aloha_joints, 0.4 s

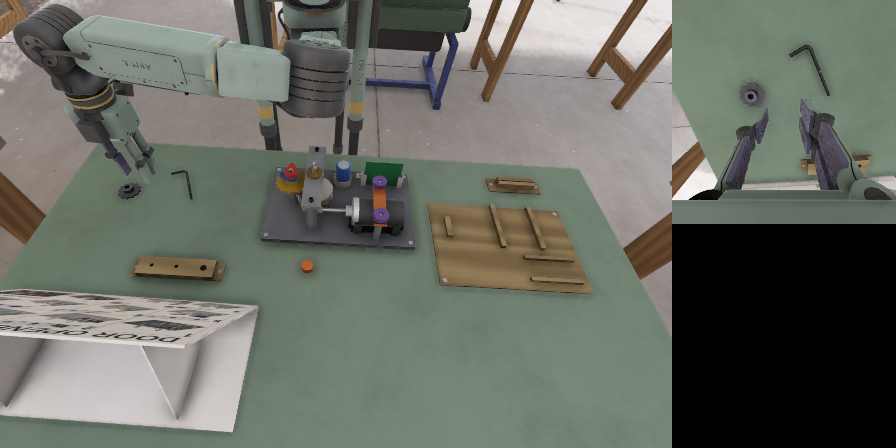R joints 0 109 82 106 69 93 88, 486 -382 927, 0 1 -100, 27 96 1, 40. Torso joints 607. Base. Camera 1025 -79 1411, -59 12 -80, 14 99 4
[-0.004, 1.897, 1.424, 1.854, 1.210, 1.627, 1.533, 0.34, 0.607, 0.000, 0.000, 0.000]

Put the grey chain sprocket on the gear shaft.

[0.151, 1.863, 1.520, 1.771, 1.271, 1.565, 1.453, 0.34, 0.607, 0.000, 0.000, 0.000]
